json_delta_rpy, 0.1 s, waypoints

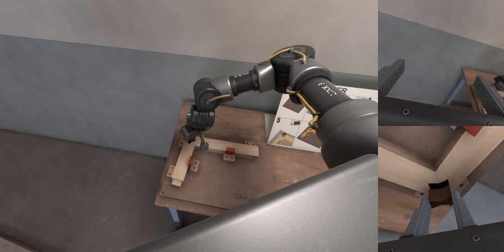R 510 -174 90, 28 6 -96, -20 98 0, 33. L 483 391 427, 77 -59 -25, -59 -80 9, 110. Base. Head -20 54. Camera 120 -24 741, 55 -20 -81, -33 -94 0

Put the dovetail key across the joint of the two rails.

{"right": {"position": {"x": -0.5, "y": -1.3, "z": -3.5}, "rotation": {"roll": 0.0, "pitch": -0.1, "yaw": 0.1}, "grip": 0.00}, "left": {"position": {"x": -0.2, "y": -0.1, "z": 0.6}}, "base": {"forward": -0.1, "left": -0.1, "turn_left": 0.1}, "head": {"pan": 1.0, "tilt": -0.4}}
